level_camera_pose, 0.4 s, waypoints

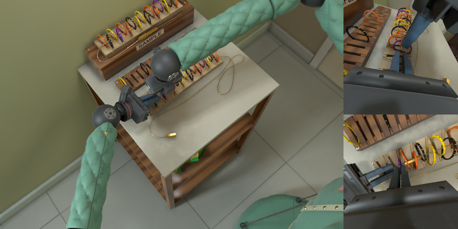R -53 954 531, -9 98 15, 86 0 50, 5. L -83 981 516, 70 43 57, 63 0 -78, 9. Camera 1017, -2 91 42, 100 2 0
R487739383491598515586500550005 L479745379570543557563500422009

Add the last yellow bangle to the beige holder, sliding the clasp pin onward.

R487738383491598515586500550018
